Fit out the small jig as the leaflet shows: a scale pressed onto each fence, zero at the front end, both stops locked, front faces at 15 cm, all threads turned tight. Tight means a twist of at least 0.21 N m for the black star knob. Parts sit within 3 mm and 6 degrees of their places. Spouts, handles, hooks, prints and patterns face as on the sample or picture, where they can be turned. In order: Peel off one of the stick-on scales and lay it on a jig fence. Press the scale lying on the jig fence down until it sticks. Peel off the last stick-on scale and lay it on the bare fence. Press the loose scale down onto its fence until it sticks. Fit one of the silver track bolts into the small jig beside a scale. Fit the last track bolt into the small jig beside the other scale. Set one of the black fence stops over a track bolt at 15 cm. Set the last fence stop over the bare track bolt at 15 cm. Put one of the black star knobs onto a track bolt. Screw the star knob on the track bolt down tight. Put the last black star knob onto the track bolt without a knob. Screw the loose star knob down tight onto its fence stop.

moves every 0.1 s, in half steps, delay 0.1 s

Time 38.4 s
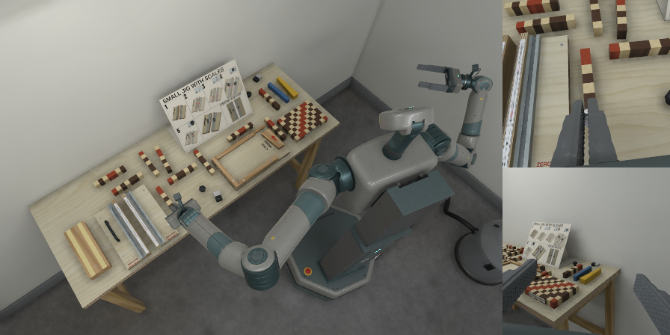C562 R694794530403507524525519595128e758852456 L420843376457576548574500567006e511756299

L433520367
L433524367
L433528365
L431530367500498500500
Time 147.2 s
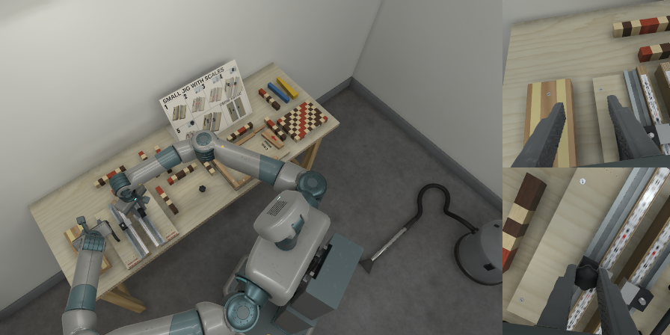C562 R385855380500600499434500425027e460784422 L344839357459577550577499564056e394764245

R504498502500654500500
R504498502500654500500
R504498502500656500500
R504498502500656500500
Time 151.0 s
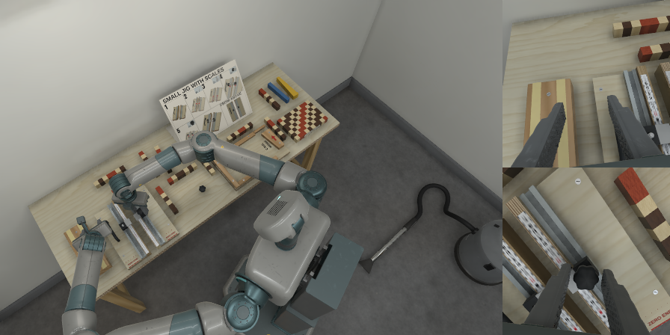C562 R385855380501600500600499510041e460785422 L344839358459577550577499564056e394764245

R502496500500346502500
R502496500500346500500
R504496500500346500500
R504498500500344500500
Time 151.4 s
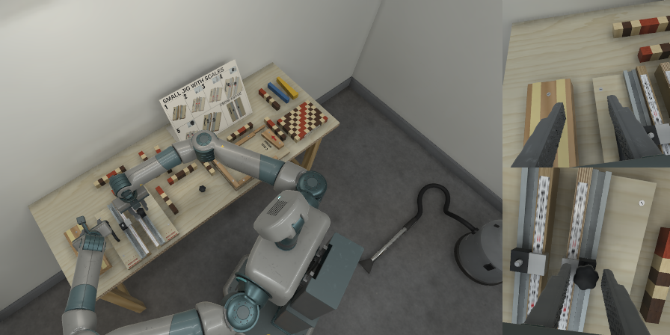C562 R385855380500600500562500578041e460784422 L344839358459577550577499564056e394764245

R504498500500344500500
R502498500500344500500
R502498500500344500500
R502498500500346500500
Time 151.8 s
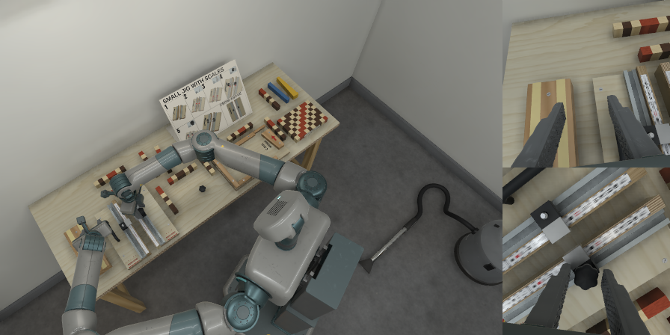C562 R385855380500600500486500599041e460784422 L344839358459577550577499564056e394764245

R504498500500346500500
R504498500500346500500
R504498502498344500500
R504498502498344500500
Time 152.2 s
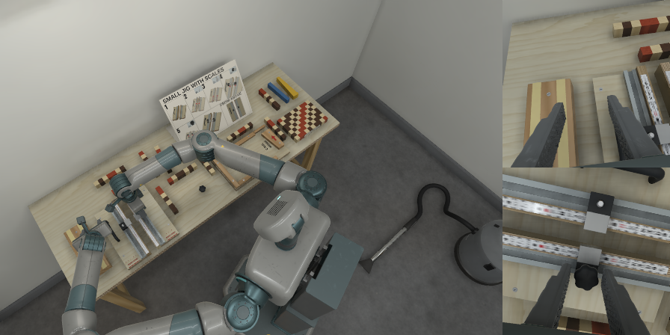C562 R385855380500600500419500559041e460784422 L344839357459577550577499564056e394764245

R504498502500344500500
R504498500500344500500
R504498500500344500500
R504496500500346500500
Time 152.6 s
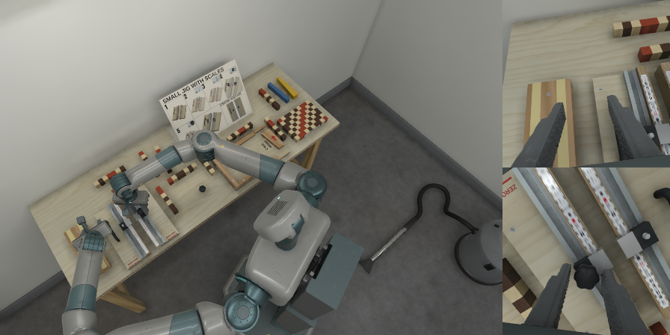C562 R385855380500600500402500482041e460784422 L344839358459577550577499564056e394764245

R504496500500346500500
R502496500500346500500
R502498500500344500500
R502498500500352500500
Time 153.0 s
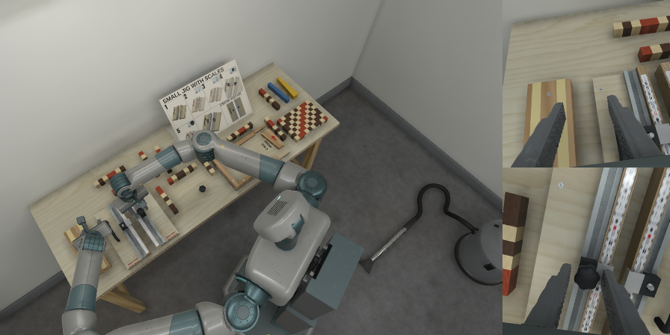C562 R385855380500600500445500416041e460784422 L344839358459577550577499564056e394764245

R504498500500390500500
R504498500500434500500
hold
hold
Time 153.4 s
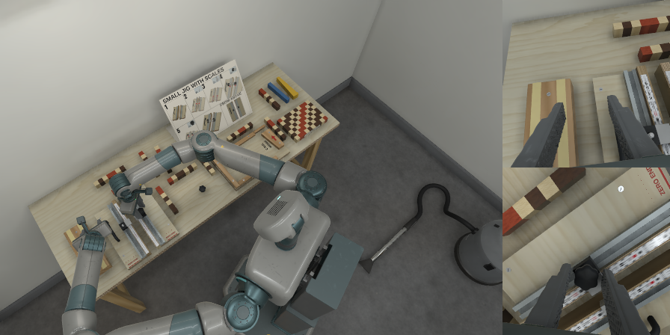C562 R385855380501600500498500400041e460784422 L344839357459577550577499564056e394764245

hold
R502498502500498500493
hold
R504498500500500500493
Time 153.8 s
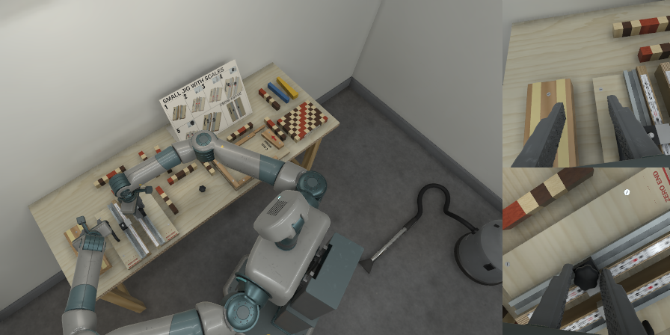C562 R385855380501600500501500400034e460784422 L344839357459577550577499564056e394764245

R504498500
R504498500500500502493
hold
R504498500500508500500
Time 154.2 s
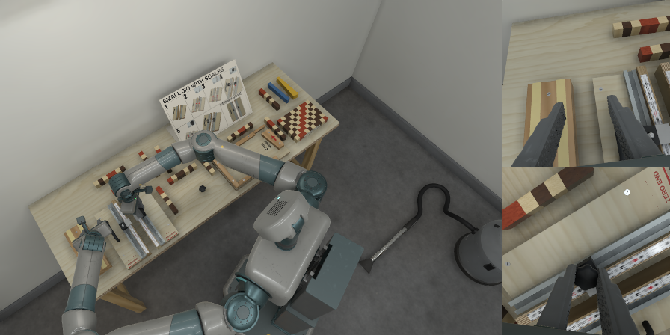C562 R385855380501600500501500400027e460784422 L344839357459577550577499564056e394764245

R504498500500544500500
R504498500500586500500
R504498500500620500500
R504498500500638500500
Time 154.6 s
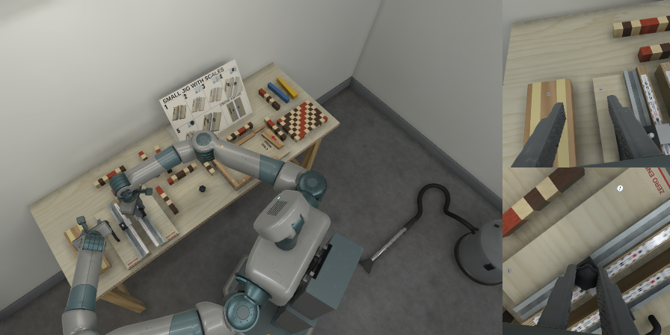C562 R385855380500600500477500403027e460784422 L344839357459577550577499564056e394764245

R504498500500646500500
R504498500500650500500
R504498502500650500500
R504498502500650500500
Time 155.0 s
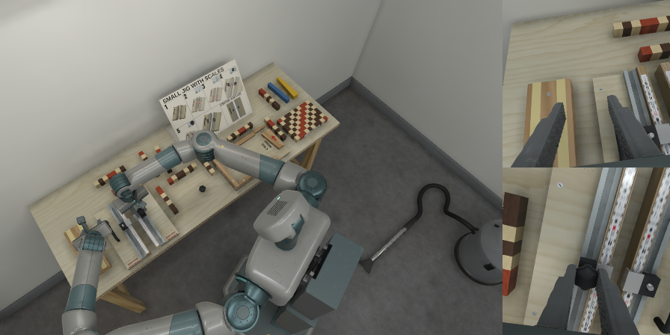C562 R385855380500600500417500444027e460784422 L344839357459577550577499564056e394764245

R504498502500650500500
R504498502500650500500
R504498502500650500500
R504498502500650500500
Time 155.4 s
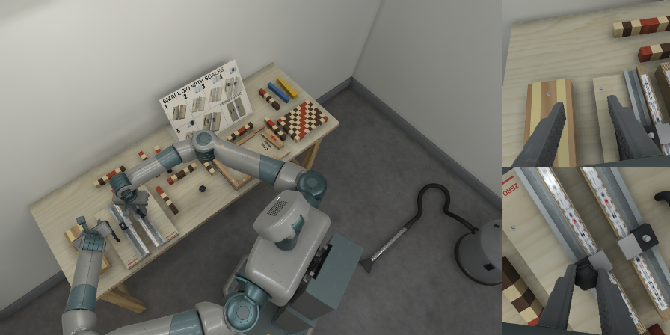C562 R385855380500600499402500519027e460784423 L344839357459577550577499564056e394764245

R504498502500650500500
R504498502500650500500
R504498502500650500500
R504498502500650500500
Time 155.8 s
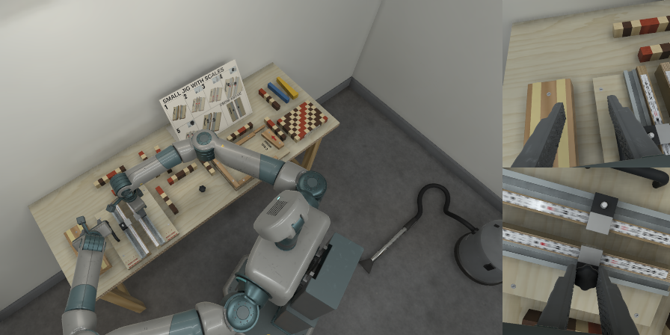C562 R385855380499600499443500582027e460784423 L344839357459577550577499564056e394764245

R504498502500652498500
R504498502500652500500
R504498502500652500500
R504498502500652500500
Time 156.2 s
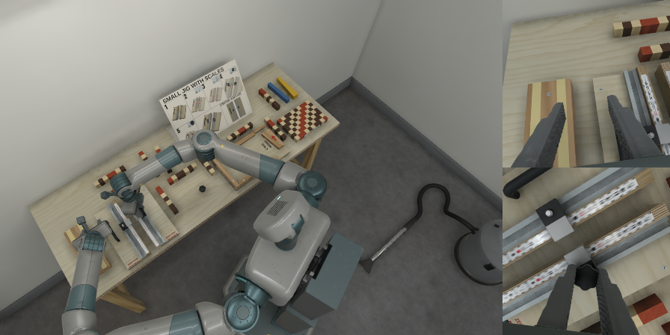C562 R385855380499600500517500599027e460784423 L344839357459577550577499564056e394764245

R504498502500652500500
R504498502500648500500
R504498502500612500500
R504498502500570500504
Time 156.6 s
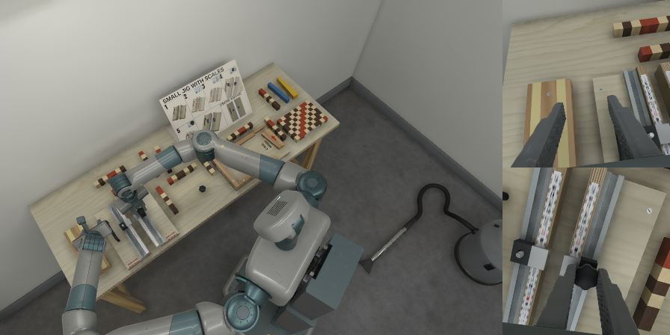C562 R385855380499600500580500561029e460784422 L344839357459577550577499564056e394764245

R504498502500536500504
hold
hold
hold
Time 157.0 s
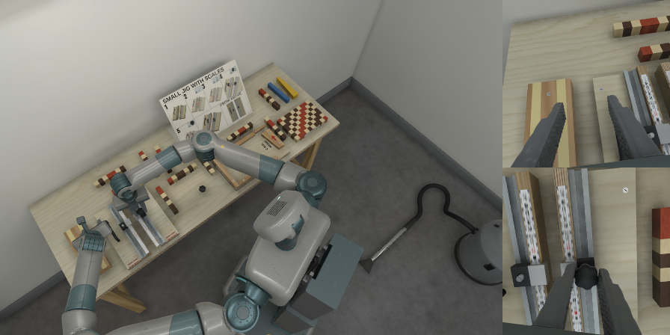C562 R385855380499600500590500543030e460784422 L344839357459577550577499564056e394764245

hold
hold
R504498502500502500514
hold
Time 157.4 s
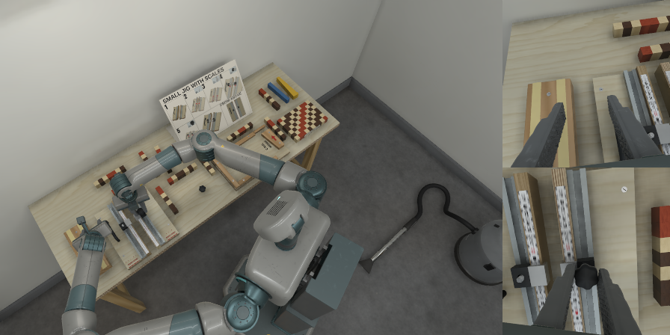C562 R385855380500600500591500542044e460784422 L344839357459577550577499564056e394764245

hold
hold
R502484500
R502462500
R504442506 L518498509498500500490
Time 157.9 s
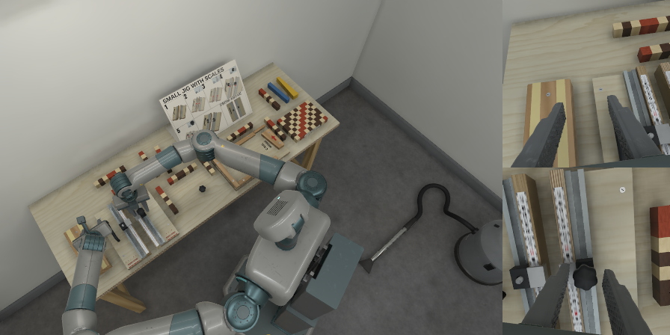C562 R385854380500600500591500542044e460783422 L344839358459577550577499564056e394764245

R507432514500500500500 L541498522496498498500
R514436541 L573498539492496494500
R523442577 L600498556486494489500
R530454611 L621498567483494485500e486466596
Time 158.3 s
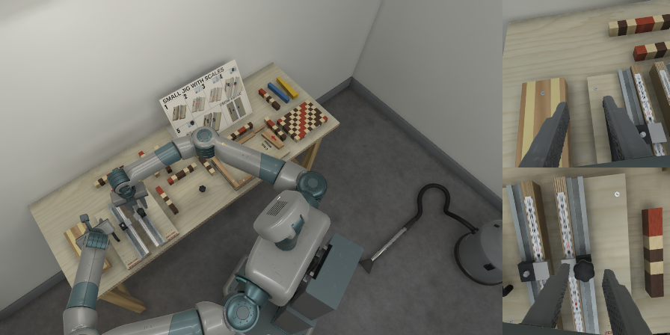C562 R386845383500600501591500542044e462778426 L350840360460578548576499565046e393763249

R537466634 L633498573481492483500e488462610
R538478646 L637500573481492481500e493458622
R540486648 L639500571481492481500
R540492650 L639502571481492481500
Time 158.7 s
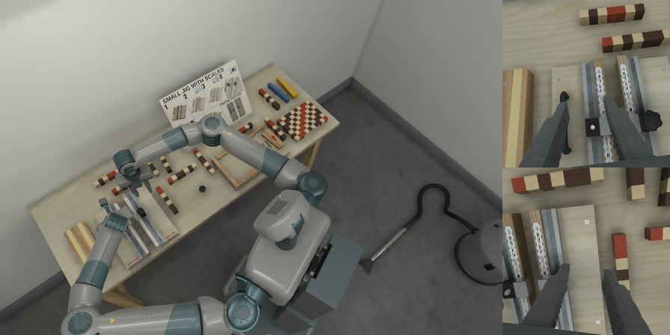C562 R391840403500600500591500542044e470776439 L369840371465586538574499568046e392757266

R540496650 L639502571479492481500
R542500652 L639502573481490481500e513476641
R542502652 L639502573481490481500e520478645
R542504652 L641504574481492481500e526482643
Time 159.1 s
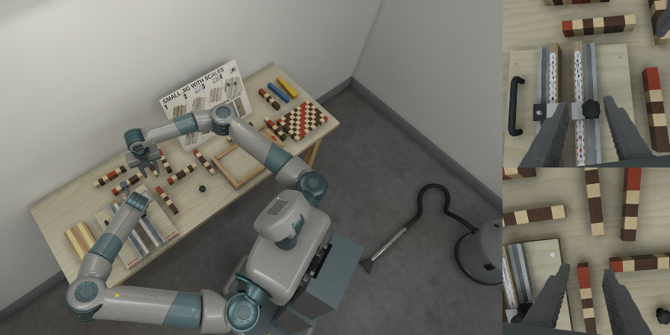C562 R397840425500600500591500542044e480776451 L389840382472592528570500571046e393752286

R542506650 L641506572481492481500e531490639
R539506638 L641508572481492479500e537498640
R533504619 L639510571483492479500
R525502587 L639512571483492479500
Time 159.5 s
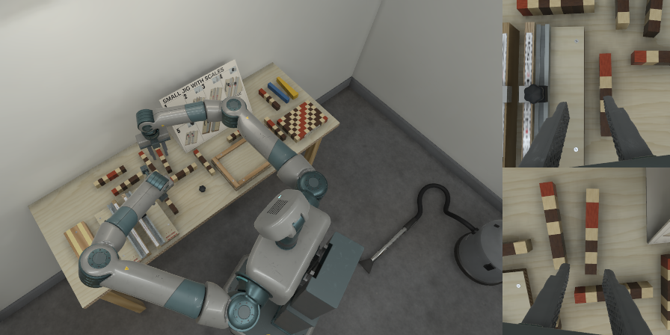C562 R403841447500600500591500542044e488777459 L410841393481597517567500574046e399751307

R516500553 L639514571483492479500
L639518571485492479500
L637524569485490479500
L626530563487492479500
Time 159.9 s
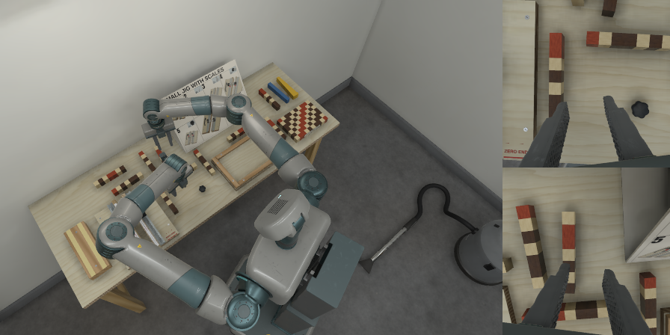C562 R405842456500600500591500542044e491777461 L431844405491599507563500577046e406754326

L606536552489492484500
L577534537490496488500
L545522520
hold
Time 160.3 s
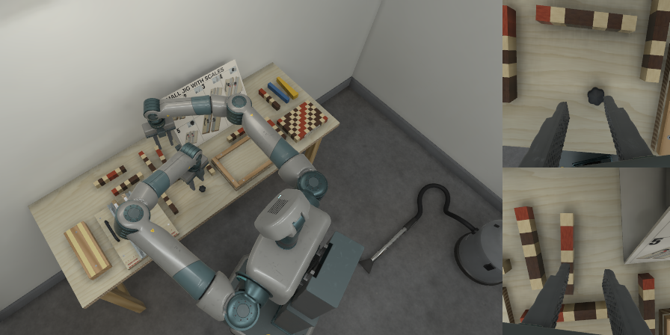C562 R405842457500600500591500542044e491777461 L447849413499600500560500580046e413760339

hold
hold
hold
hold
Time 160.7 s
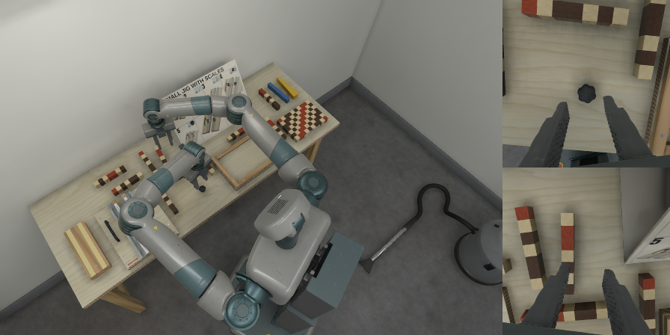C562 R405842457500600500591500542044e491777461 L448850414500600500560500580046e413760339

hold
R500498496
R498498494
hold
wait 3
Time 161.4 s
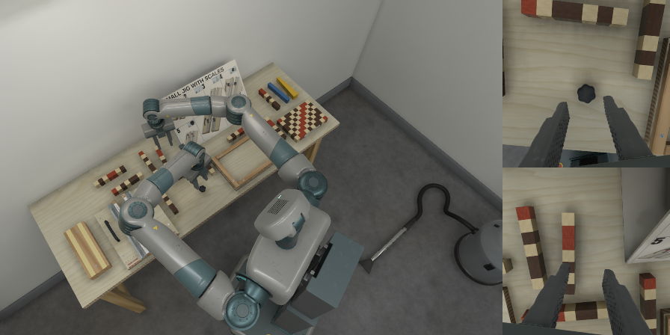C562 R405842456500600500591500542044e490777461 L448850413500600500560500580046e413760339

L500520498502498500500
R502496496 L500542498502496500500
L500562498
L500568498500496500500
L500560498e502538512
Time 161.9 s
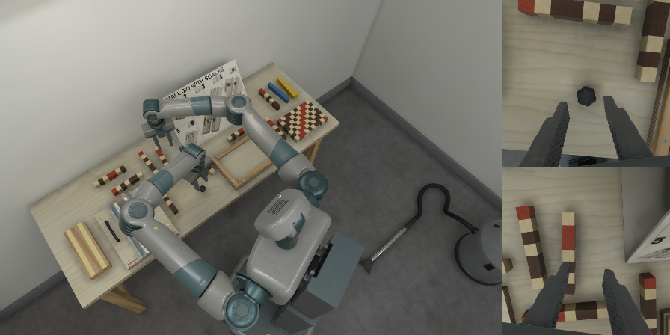C562 R405842456500600500591500542044e490777461 L448856414500600500559500581046e413765340

L502550498e502534510
L500542498e502526508
L502536498
hold
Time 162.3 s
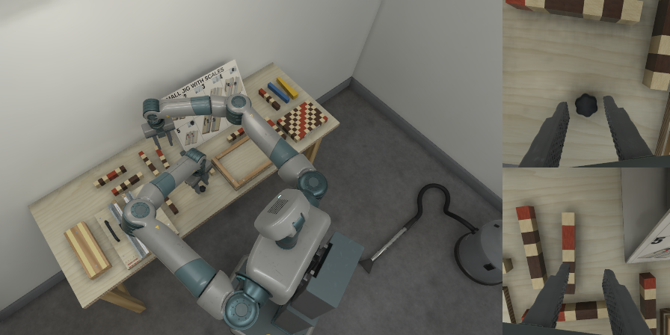C562 R405841456500600500591500542044e490777461 L448864414500600500558500581046e413769342

L500514496
hold
hold
hold
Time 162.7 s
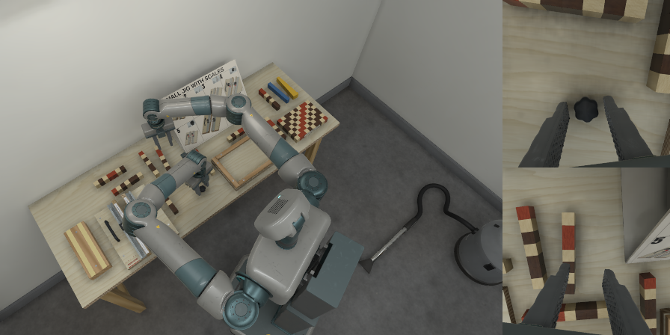C562 R405842456500600500591500542044e490777461 L448867414500600500558500581046e413770342

hold
L502498498502500500493
hold
L502498498500500500493
hold
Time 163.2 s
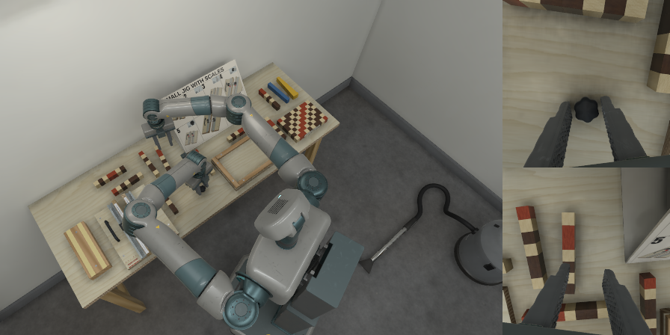C562 R405842456500600500591500542044e490777461 L448867414500600501559500581031e413770342

L500498498500500500493
hold
L500498498500500500493
hold
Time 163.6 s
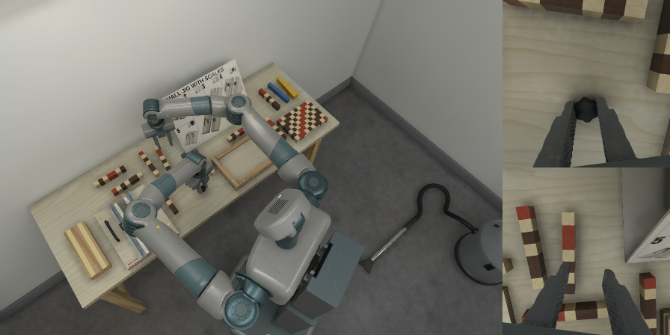C562 R405842456500600500591500542044e490777461 L448867414500600500559500581026e413770342

L500484496
L502462496
L494442494502494500500
L482434487502484500500
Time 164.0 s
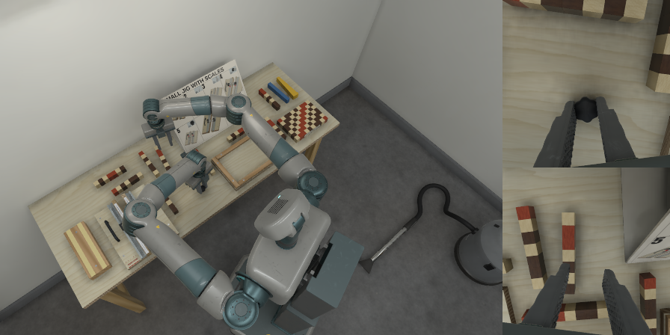C562 R405842456500600500591500542044e490777461 L448865414500600500558500581026e413767341

L459434472500470500500
L428436453500454500500
L400440436500442498500
L383444425500434498500
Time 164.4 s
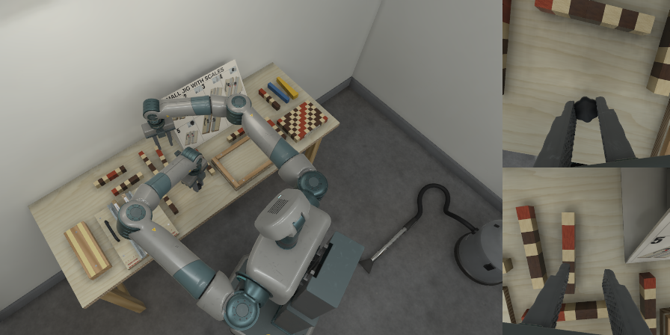C562 R405841456500600500591500542044e490777461 L441855410500600501545500589026e408761333

L375452421500432500500
L373458419498432500500
L371464419498432500500e462474402
L369468419500432500500
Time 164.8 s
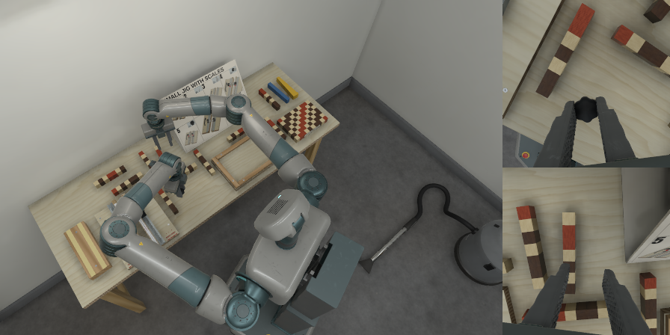C562 R405841456500600500591500542044e490777461 L423848399500600501511499599026e401756317

L367472417500430500500
L367476417500430502500
L367482415498430502500
L367486417498432502500
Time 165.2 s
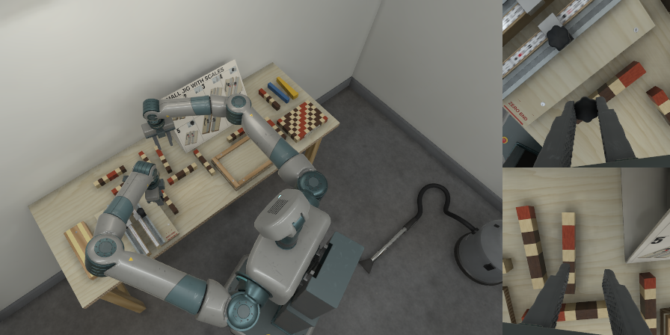C562 R405841456500600500591500542044e490777461 L402844387500600501475499597026e396753302

L367494417500438500500
L367504417500446500500
L379516423500460500500
L398528436
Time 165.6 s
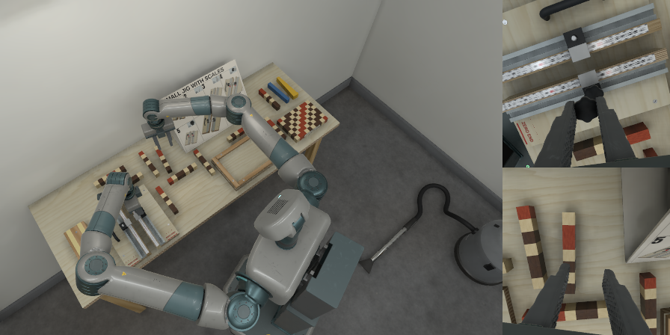C562 R405841456500600500591500542044e490777461 L382843375500600501446500584026e393755291

L428530453
L459522472
hold
hold
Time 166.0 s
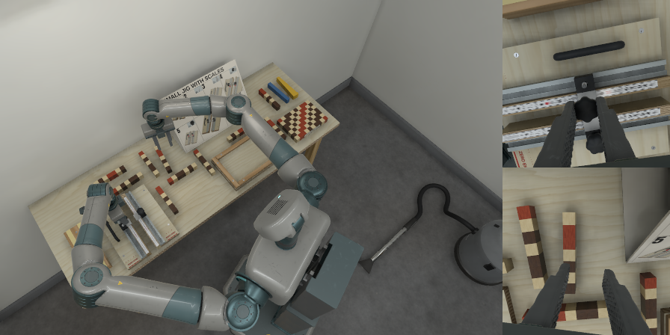C562 R404842456500600500591500542044e490777461 L371848368500600500440500580026e392759287

hold
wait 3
L504496502
hold
hold
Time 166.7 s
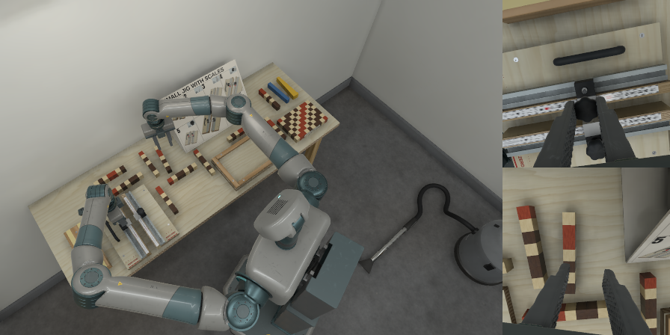C562 R405841456500600500591500542044e490777461 L370848368500600500440500580026e392759287

hold
hold
L494506492
L487516485
L485524483
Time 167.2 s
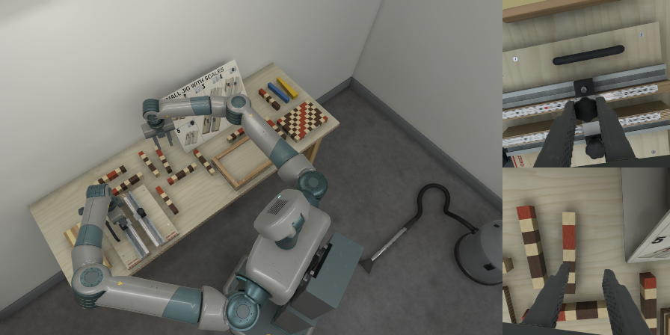C562 R405841456500600500591500542044e490777461 L370848367500600500440500580026e392759287

L487526485
L492522490
L498516494
L500512498500500502500
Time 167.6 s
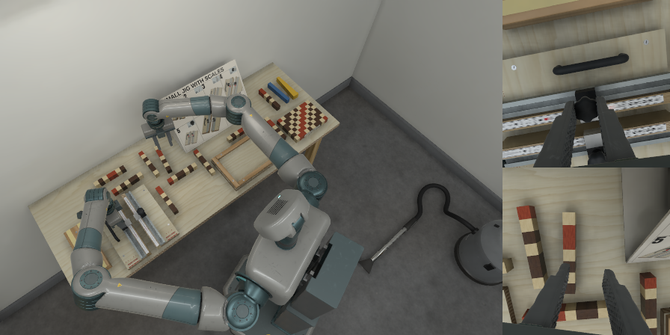C562 R405841456500600500591500542044e490777461 L368852365500600500440500580026e391761286

L502510500
hold
hold
hold
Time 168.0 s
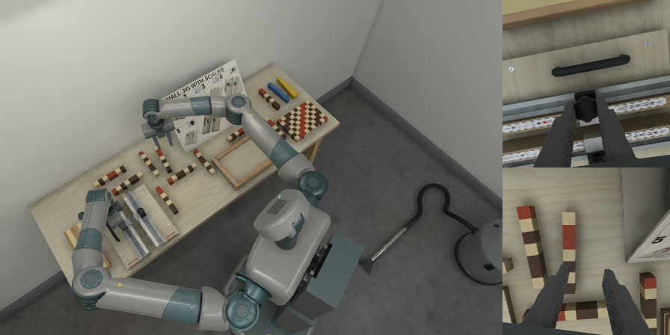C562 R405841456500600500591500542044e490777461 L368854366499600500440500580026e391762286

hold
L502498498500544500500e500506506
L502498498500588500500
L502498498500626500500
L502498498500644500500
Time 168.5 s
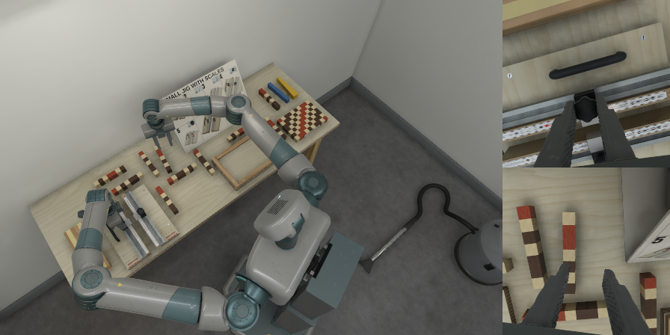C562 R405842456500600500591500542044e490777461 L368854366499600500460500592026e391763286

L502498498500650500500
L502498500500652500500
L502498500500652500500e498520502
L502498500500652500500
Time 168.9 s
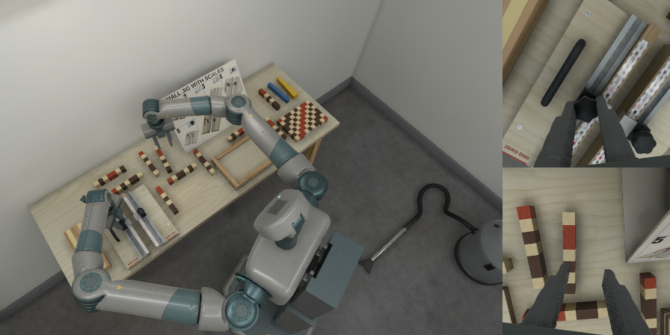C562 R405841456500600500591500542044e490777461 L368854365500600500536500593026e390766285

L502498500502652500500
L502498500502652500500
L502498500502652500500
L502498500502654500500e498516506
